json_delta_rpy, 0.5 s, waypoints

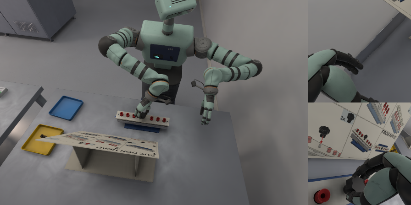R 559 -66 962, 0 0 -100, 64 -77 0, 23, tips 11 22 104, 20 57 105, 5 58 105. L 568 224 1029, 38 -1 -93, -93 0 -38, 60, tips 12 -3 105, 20 -76 105, 5 -76 106. Base. Camera 936 2 1611, -58 -3 -81, -12 99 6

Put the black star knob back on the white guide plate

{"right": {"position": {"x": 0.2, "y": 1.2, "z": 4.1}, "rotation": {"roll": -0.3, "pitch": 0.1, "yaw": -4.8}, "grip": 0.11, "thumb": {"thumb_x": 3.1, "thumb_y": 11.6, "thumb_z": -3.0}, "index": {"index_x": -0.5, "index_y": -5.7, "index_z": -1.8}, "middle": {"middle_x": 0.0, "middle_y": -6.3, "middle_z": -2.2}}, "left": {"position": {"x": 0.6, "y": -0.1, "z": -0.3}, "grip": 0.74, "thumb": {"thumb_x": 0.4, "thumb_y": 0.1, "thumb_z": 0.0}, "index": {"index_x": 0.0, "index_y": -0.1, "index_z": 0.0}, "middle": {"middle_x": 0.0, "middle_y": 0.2, "middle_z": 0.0}}, "base": {"forward": 0.0, "left": 0.1, "turn_left": 0.0}}
